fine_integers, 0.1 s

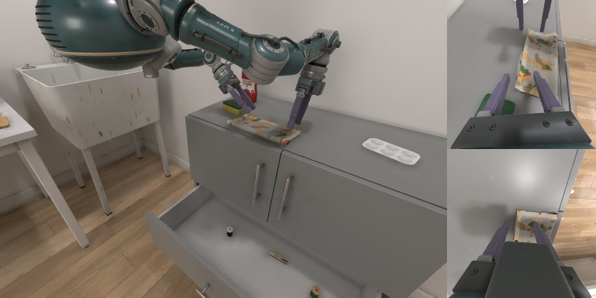R 303 -432 842, -14 8 -99, -99 4 15, 52. L 309 -260 844, 6 -74 -67, -97 -21 15, 52. Camera -300 -614 1114, 67 51 -54, 62 -79 1
30343,-43198,84227,21343,-22245,-2452,5211,30901,-26045,84407,19318,-14537,7111,5168

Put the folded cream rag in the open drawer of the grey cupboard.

30118,-43213,83827,21345,-22253,-2444,5211,30728,-26148,84007,19315,-14548,7108,5168
